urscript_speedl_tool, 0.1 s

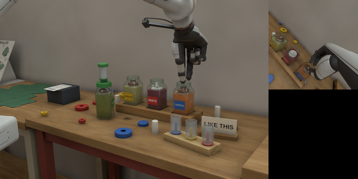R 172 224 1089, 4 100 5, 36 -6 93, 21, tips 22 46 176, 33 89 178, 9 87 177, -14 60 82, -31 58 74. Base. Camera 393, -1 24 97, 100 3 0

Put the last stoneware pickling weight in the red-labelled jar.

speedl(in_tool([0.000, 0.000, 0.000, 0.00, 0.00, 0.00]), a=5)
rq_move(211)
set_thumb([0.000, 0.000, 0.000])
set_index([0.000, 0.000, 0.000])
set_middle([0.000, 0.000, 0.000])
set_ring([0.000, -0.006, 0.028])
set_little([0.006, -0.008, 0.025])
set_base([0.000, 0.000, 0.00])
